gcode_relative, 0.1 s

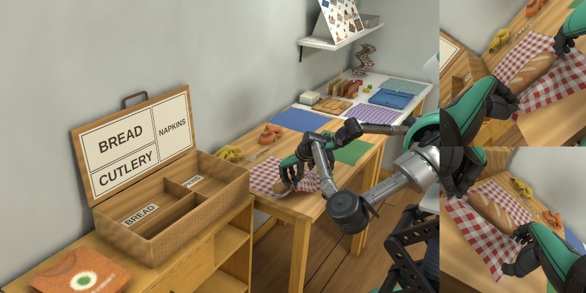R 468 -40 857, -3 1 -100, 100 6 -3, 60, tips 15 9 124, 22 85 126, 3 85 125, -13 85 121, -28 87 109. L 492 136 874, -14 3 -99, -98 17 14, 0, tips 13 -40 124, 22 -48 125, 3 -49 126, -12 -47 122, -28 -49 109. Base. Camera -87 1342 1712, 54 -70 -46, -80 -61 0

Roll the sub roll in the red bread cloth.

T1 G91 G1 X-1.1 Y0.8 Z-2.7 A0.1 B-0.5 C-0.4 S60.1
